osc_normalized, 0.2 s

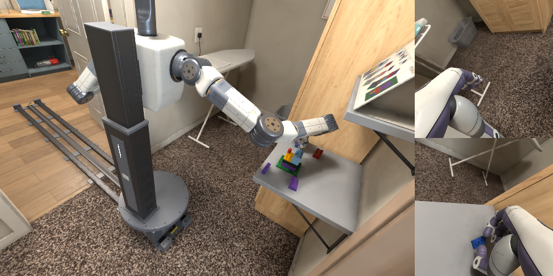R 400 -667 15, 10 -10 -99, 73 69 0, 7, tips 18 31 107, 18 63 108, 6 43 74, -10 40 66, -21 39 60. L 320 300 -10, 0 0 -100, -77 64 0, 96, tips 15 12 123, 21 -106 124, 4 -106 125, -13 -107 122, -28 -104 102. Camera -552 -631 610, 71 37 -60, 53 -85 10

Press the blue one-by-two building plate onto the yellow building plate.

[0.001, 0.000, -0.039, 0.000, 0.000, 0.000, 0.85, 0.000, 0.000, 0.000, 0.000, 0.000, 0.000, 0.000, 0.000, 0.000, 0.000, 0.000, 0.000, 0.000, 0.000, 0.000, 0.000, 0.000, 0.000, 0.000, 0.000, 0.000, -1.00, 0.000, 0.000, 0.000, 0.000, 0.000, 0.000, 0.000, 0.000, 0.000, 0.000, 0.000, 0.000, 0.000, 0.000, 0.000]
